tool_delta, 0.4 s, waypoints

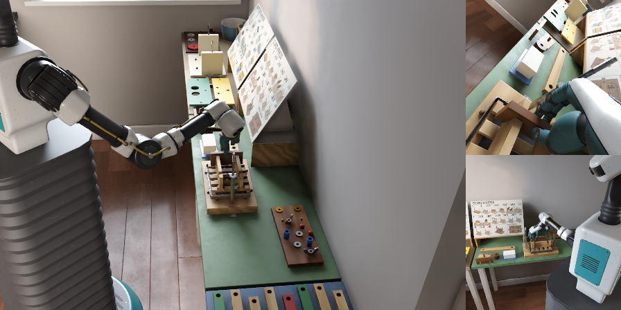R 8 1072 1558, 5 100 4, -11 -3 99, 8, tips 15 35 125, 24 58 126, 6 58 125, -10 43 56, -22 42 51. Base. Camera 1195, 2 57 82, 100 -3 0

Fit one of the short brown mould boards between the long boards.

R500500510499499500492t501511496i499495498m500496498r500500500l501499501 B500500500
